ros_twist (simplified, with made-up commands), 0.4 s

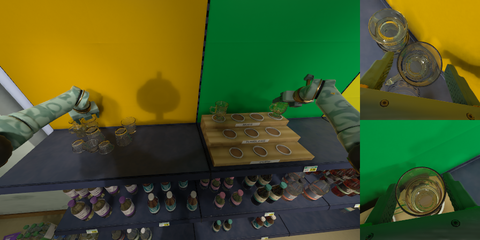R 651 -605 183, 73 -22 -65, -27 -96 1, 67. L 662 462 108, 43 38 -82, 65 -76 -1, 78. Base. Camera 100 -6 500, 80 -5 -60, -6 -100 0

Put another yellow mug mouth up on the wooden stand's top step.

right_twist: {linear: {x: 0.000, y: 0.000, z: 0.000}, angular: {x: 0.00, y: 0.00, z: 0.00}}
right_gripper: {position: 0.057}
left_twist: {linear: {x: 0.015, y: 0.012, z: -0.025}, angular: {x: 0.00, y: 0.00, z: 0.00}}
left_gripper: {position: 0.078}
cmd_vel: {linear: {x: 0.000, y: 0.000}, angular: {z: 0.000}}
